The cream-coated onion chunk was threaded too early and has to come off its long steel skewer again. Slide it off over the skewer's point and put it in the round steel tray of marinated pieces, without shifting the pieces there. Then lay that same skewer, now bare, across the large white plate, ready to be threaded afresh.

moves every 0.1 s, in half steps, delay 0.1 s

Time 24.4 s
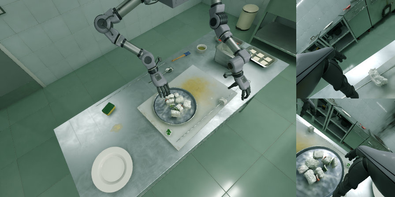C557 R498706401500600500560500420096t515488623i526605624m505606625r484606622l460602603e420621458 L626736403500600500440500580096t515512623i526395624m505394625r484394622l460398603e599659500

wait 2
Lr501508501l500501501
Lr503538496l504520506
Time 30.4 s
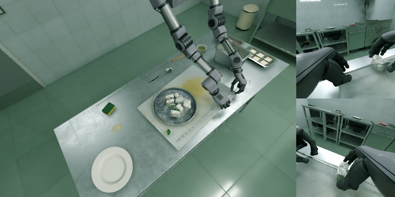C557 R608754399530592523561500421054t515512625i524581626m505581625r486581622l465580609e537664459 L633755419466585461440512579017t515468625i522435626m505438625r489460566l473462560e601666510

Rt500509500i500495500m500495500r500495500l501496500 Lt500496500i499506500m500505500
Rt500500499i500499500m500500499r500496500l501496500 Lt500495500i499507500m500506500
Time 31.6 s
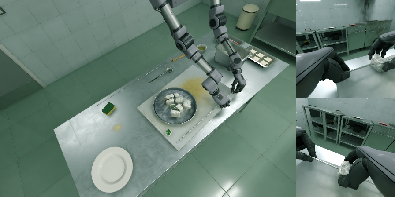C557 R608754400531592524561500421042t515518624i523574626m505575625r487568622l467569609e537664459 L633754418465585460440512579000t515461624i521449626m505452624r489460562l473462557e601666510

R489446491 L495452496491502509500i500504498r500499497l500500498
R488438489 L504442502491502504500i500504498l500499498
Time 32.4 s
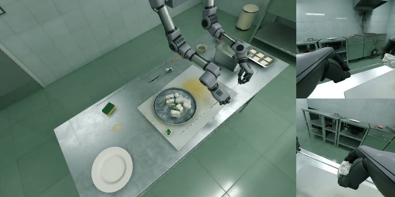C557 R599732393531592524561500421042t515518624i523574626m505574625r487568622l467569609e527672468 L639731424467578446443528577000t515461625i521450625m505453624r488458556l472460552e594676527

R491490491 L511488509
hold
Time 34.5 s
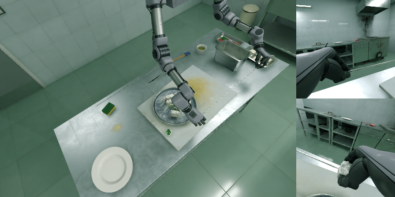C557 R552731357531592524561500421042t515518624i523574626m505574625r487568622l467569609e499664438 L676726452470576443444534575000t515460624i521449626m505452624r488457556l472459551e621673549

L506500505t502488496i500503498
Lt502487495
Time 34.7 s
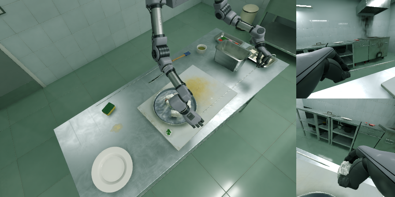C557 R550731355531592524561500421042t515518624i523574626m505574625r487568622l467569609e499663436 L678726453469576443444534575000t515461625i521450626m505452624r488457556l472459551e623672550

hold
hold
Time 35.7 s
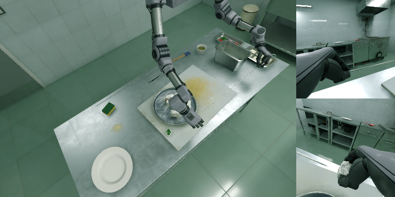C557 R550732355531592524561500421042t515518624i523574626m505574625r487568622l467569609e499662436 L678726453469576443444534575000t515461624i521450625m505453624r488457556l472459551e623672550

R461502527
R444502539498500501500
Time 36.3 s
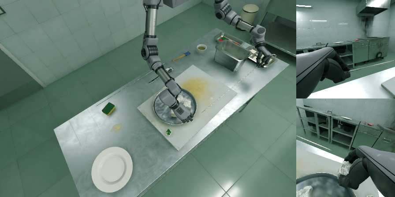C557 R534732366530593523560500420042t515518624i523574626m505574625r487568622l467569609e478668448 L678726453469576442444534575000t515461624i521450625m505453624r488457556l472459551e623672550

R415502560
R415502560
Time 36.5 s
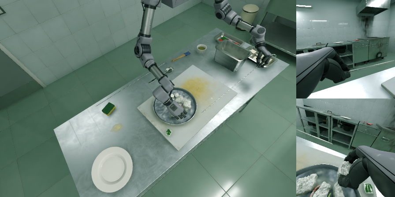C557 R525732373530593522560500420042t515518624i523574626m505574625r487568622l467569609e467667454 L678726453469576442444534575000t515461624i521450625m505453624r488457556l472459551e623672550

R415502557500502500500
R417504556
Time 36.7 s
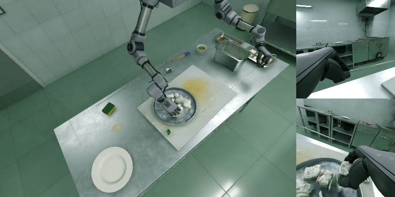C557 R516733379530593522560500420042t515518624i523574626m505574625r487568622l467569609e455664459 L678726453469576442444534575000t515461624i521450625m505453624r488457556l472459551e623672550

R426506552
R439512542
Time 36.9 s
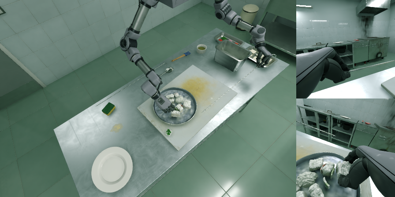C557 R507733385530593522559500420042t515518624i523574626m505574625r487568622l467569609e445658462 L678726453469576442444534575000t515461624i521450625m505453624r488457556l472459551e623672550

R459532529
R477552516
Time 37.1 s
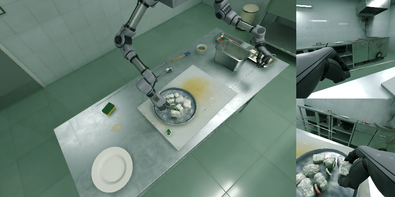C557 R500734390530593522559500420042t515518624i523574626m505574625r487568622l467569609e438653464 L678726453469576442444534575000t515461624i521450625m505453624r488457556l472459551e623672550

R491566509
R497570502
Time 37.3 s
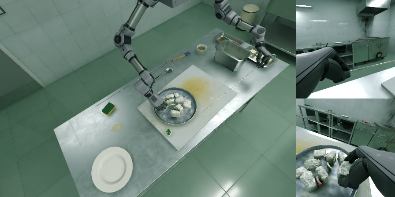C557 R497739392530593522559499419042t515518624i523574626m505574625r487568622l467569609e439655465 L678726453469576442444534575000t515461624i521450625m505453624r488457556l472459551e623672550

R500562500
R502548499t501509499i500495499m500496499
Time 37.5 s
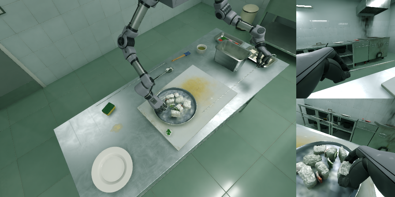C557 R497747392531593522559500420042t515518624i523574626m505574625r487568622l467569609e445659465 L678726453469576442444534575000t515461624i521450625m505453624r488457556l472459551e623672550

R500530500t500503500i500498500m500499500
R500518500t500499500i500501500m500501500
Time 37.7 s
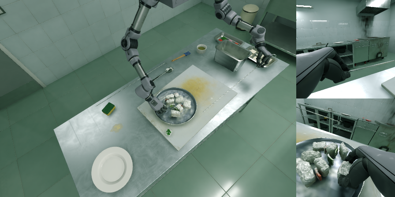C557 R497753392531593522559500420042t515518624i523574626m505574625r487568622l467569609e449662465 L678726453469576442444534575000t515461624i521450625m505453624r488457556l472459551e623672550

Rr500501500l500501500
Rt500499500i500501500m500501500r500502500l500502500
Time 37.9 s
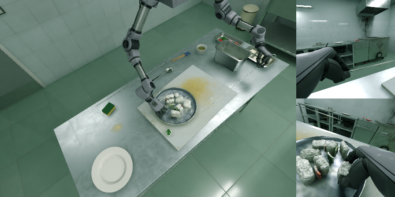C557 R497755393530593522559500420043t515516624i523575626m505575625r487568622l467569609e451663464 L678726453469576442444534575000t515461624i521450625m505453624r488457556l472459551e623672550

Ri500501500m500501500
Rt500497500i500503500m500503500r500504500l499504500
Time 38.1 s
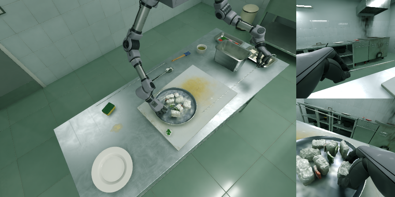C557 R497755392530593522559500420045t515516624i523576626m505576625r487569622l467570609e451663464 L678726453469576442444534575000t515461624i521450625m505453624r488457556l472459551e623672550

Rt500494500i501507500m500506500r499508500l498508500
Rt500494500i501508500m500507500r499513500l497512500
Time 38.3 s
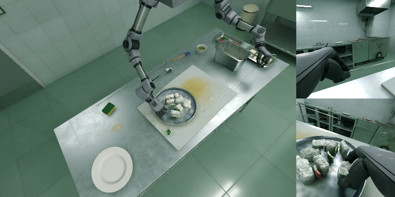C557 R497755392530593522559500420048t515514624i523577626m505578625r487571622l467572610e451663464 L678726453469576442444534575000t515461624i521450625m505453624r488457556l472459551e623672550

Rr499511500l498508500
R499498498t500499500l499506500
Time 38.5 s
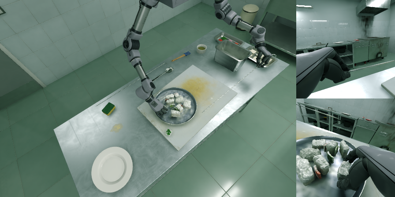C557 R497755392530593522559500420058t515510624i524583626m505582625r486580622l465580610e451663464 L678726453469576442444534575000t515461624i521450625m505453624r488457556l472459551e623672550

Rr500503500
hold
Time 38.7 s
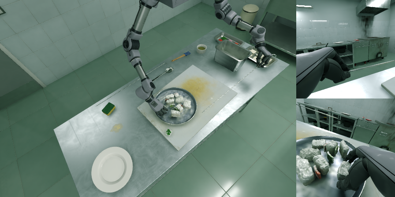C557 R497755392530593522559500420059t515509624i524584626m505583625r486583622l464583610e451663464 L678726453469576442444534575000t515461624i521450625m505453624r488457556l472459551e623672550

hold
R500490500
R500476500
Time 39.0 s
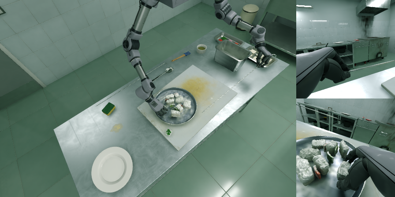C557 R497755392530593522559500420059t515510624i524584626m505584625r486584622l464584610e451663464 L678726453469576442444534575000t515461624i521450625m505453624r488457556l472459551e623672550

R497452500
R498430501
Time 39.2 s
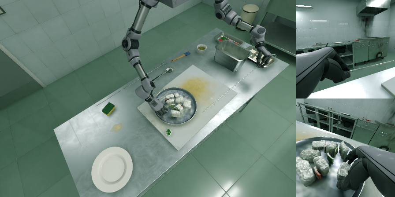C557 R497752392530593522559500420059t515510624i524584626m505584625r486584622l464584610e449662465 L678726453469576442444534575000t515461624i521450625m505453624r488457556l472459551e623672550

R495416506
R491410511
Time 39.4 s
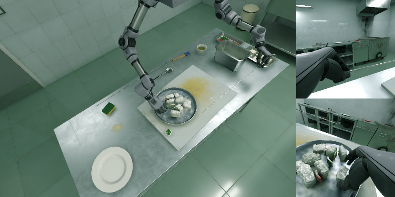C557 R496745392530593522559500420059t515510624i524584626m505584625r486584622l464584610e443658465 L678726453469576442444534575000t515461624i521450625m505453624r488457556l472459551e623672550

R485416520
R481426525
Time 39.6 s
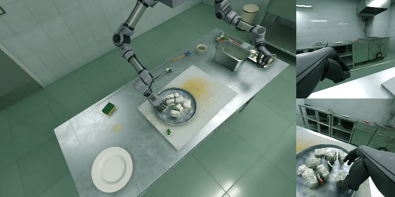C557 R495735393530593522559500419059t515510624i524584626m505584625r486584622l464584610e435650465 L678726453469576442444534575000t515461624i521450625m505453624r488457556l472459551e623672550

R486450525
R493472517
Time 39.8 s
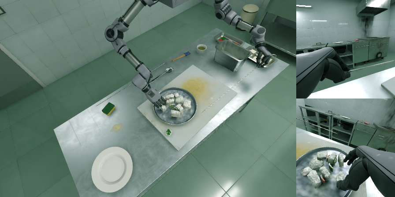C557 R493727396530593522559500419059t515510624i524584626m505584625r486584622l464584610e427638463 L678726453469576442444534575000t515461624i521450625m505453624r488457556l472459551e623672550

R497490509 Lt503486495i500503498
hold
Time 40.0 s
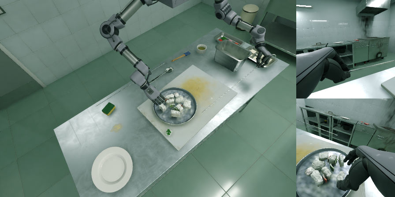C557 R492724398530593522559500420059t515510624i524584626m505584625r486584622l464584610e424632461 L678726453469576442444534575000t515461624i521450625m505453624r488457556l472459551e623672550

hold
hold
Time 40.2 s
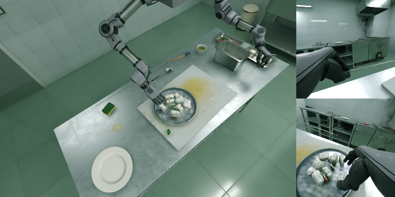C557 R492723399530593522559500420059t515510624i524584626m505584625r486584622l464584610e424631460 L678726453469576442444534575000t515461624i521450625m505453624r488457556l472459551e623672550

hold
B502495498
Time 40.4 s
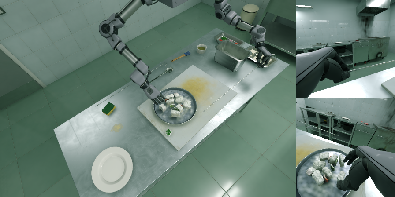C557 R492723399530593522559500420059t515510624i524584626m505584625r486584622l464584610e424631460 L678726453469576442444534575000t515461624i521450625m505453624r488457556l472459551e623672550

B504489495
B506482491
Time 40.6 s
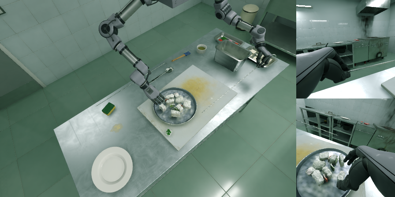C557 R491724398530593522559500419059t515510624i524584626m505584625r486584622l464584610e423631460 L678726452469576443444534575000t515461624i521450625m505453624r488457556l472459551e623672549

R498498497 B508477489
B510471487
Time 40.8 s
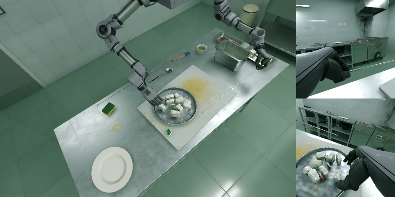C557 R487724395531593521558500418059t515510624i524584626m505584625r486584622l464584610e420631458 L674726446468576443445534576000t515461624i521450625m505453624r488457556l472459551e621672545

B512465485
B514460482
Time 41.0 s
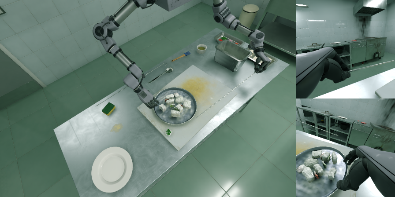C557 R480724390531593521556500417059t515510624i524584626m505584625r486584622l464584610e415631455 L668726438467576444447534577000t515461624i521450625m505453624r488457556l472459551e618672538

B515456480
B516452478
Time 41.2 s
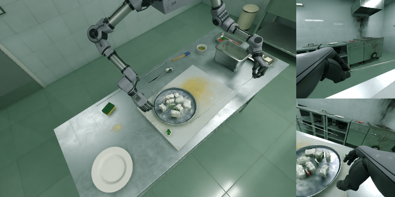C557 R471723383532593520554500416059t515510624i524584626m505584625r486584622l464584610e408631451 L660726426465576445449534579000t515461624i521450625m505453624r488457556l472459551e613672529

B517447476
B519442474
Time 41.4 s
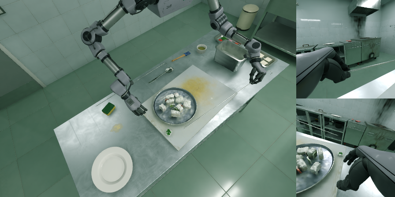C557 R460724377532593519551500414059t515510624i524584626m505584625r486584622l464584610e400631446 L650726413464576446452534581000t515461624i521450625m505453624r488457556l472459551e607672517

B520440473
B521437471
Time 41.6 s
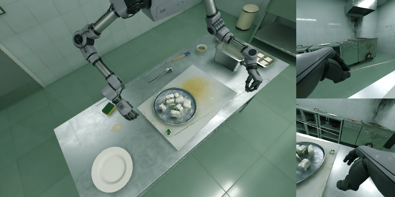C557 R446723369533593518548500412059t515510624i524584626m505584625r486584622l464584610e389631441 L638726397461576447455534582000t515461624i521450625m505453624r488457556l472459551e599672504

B521434469
B521433469
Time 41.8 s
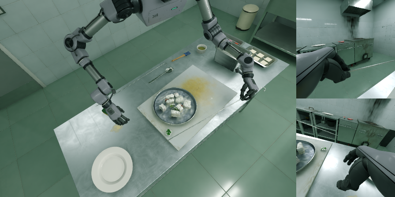C557 R430723361534593516544500410059t515510624i524584626m505584625r486584622l464584610e377631435 L623726380459576449458534584000t515461624i521450625m505453624r488457556l472459551e589672489

B522430469
B523429468
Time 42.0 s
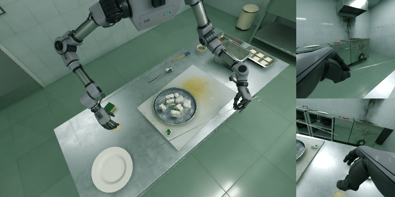C557 R414724354535593514539500408059t515510624i524584626m505584625r486584622l464584610e364631431 L607726364457576451462534586000t515461624i521450625m505453624r488457556l472459551e579672475

B523428468
B523429468
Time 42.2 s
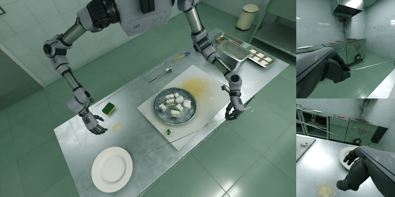C557 R396723346535593513535500406059t515510624i524584626m505584625r486584622l464584610e351631426 L590726348454576453467534588000t515460624i521450625m505453624r488457556l472459551e567672460

B523430468
B522432469
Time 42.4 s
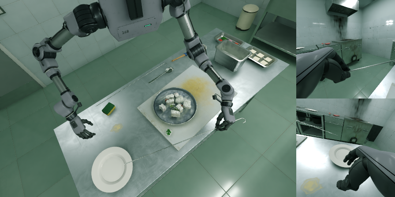C557 R378723340536593511530500405059t515510624i524584626m505584625r486584622l464584610e336631421 L571726332452576455471534589000t515460624i521450625m505453624r488457556l472459551e554672445

B522433469
B521434470
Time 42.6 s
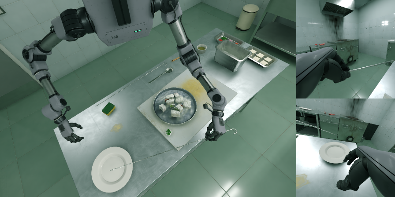C557 R361723335536593509526500403059t515510624i524584626m505584625r486584622l464584610e323631418 L554726318450576458475534591000t515460624i521450625m505453624r488457556l472459551e541672432

B520437472
B519442474
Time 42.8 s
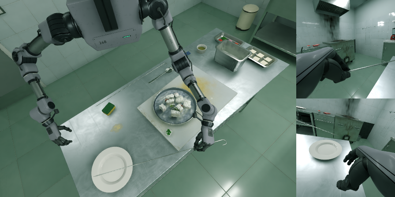C557 R343723331537593508521500402059t515510624i524584626m505584625r486584622l464584610e309631416 L535726305448576460479534592000t515460624i521450625m505453624r488457556l472459551e528672419

B518445475
B517448476
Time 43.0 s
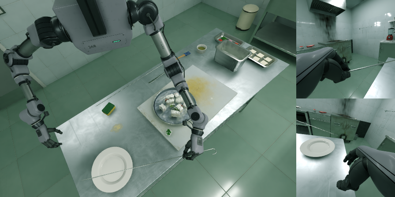C557 R329723328537593506518500402059t515510624i524584626m505584625r486584622l464584610e297631414 L520726295447576462483534592000t515461624i521450625m505453624r488457556l472459551e516672409

B516452478
B515458481
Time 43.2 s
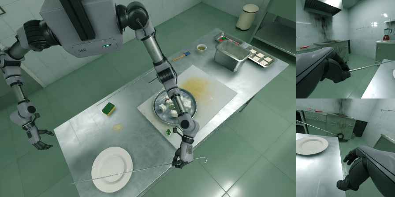C557 R315723326537593505514500401059t515510624i524584626m505584625r486584622l464584610e286631413 L504726286446576464486534593000t515460624i521450625m505453624r488457556l472459551e504672400

B513463483
B511468485
